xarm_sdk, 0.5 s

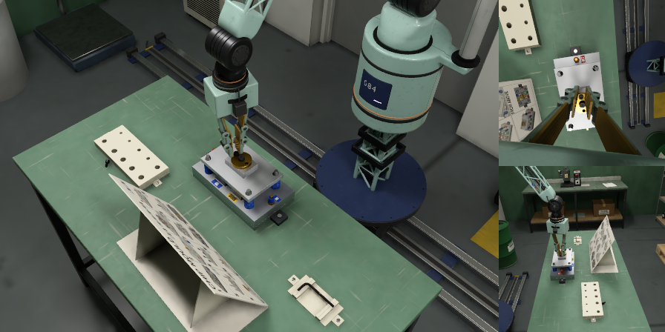R 757 -35 154, -1 0 -100, -96 29 0, 17. Base. Camera 1390 741 1198, -44 -50 -75, -74 67 -1
arm.set_servo_cartesian([756.6, -35.4, 153.7, 179.7, -0.2, -106.9])
arm.set_gripper_position(84)
base.move(0.0, 0.0, 0.0)

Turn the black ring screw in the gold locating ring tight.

arm.set_servo_cartesian([766.0, -34.0, 153.9, 179.8, -0.2, -59.8])
base.move(0.0, -0.1, 0.0)
